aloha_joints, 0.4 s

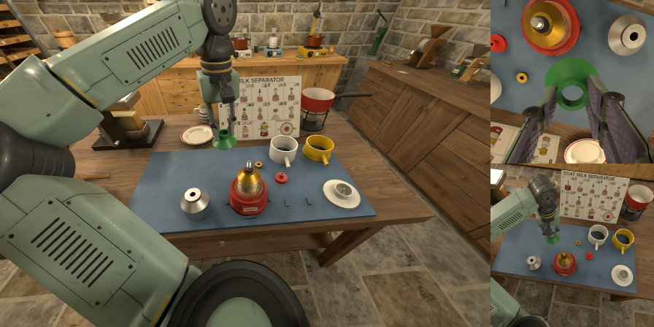R joints -63 117 62 103 57 107 113, 628 21 273, 1 1 -100, -27 96 0, 33. Torso joints 617. Base. Head -5 45. Camera 237 -7 529, 70 -6 -71, -9 -100 0
[-1.105, 2.038, 1.089, 1.801, 0.989, 1.876, 1.968, 0.27, 0.617, 0.000, 0.000, 0.000, -0.086, 0.785]

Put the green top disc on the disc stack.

[-1.068, 2.050, 1.020, 1.967, 0.898, 1.823, 1.747, 0.00, 0.617, 0.000, 0.000, 0.000, -0.086, 0.785]
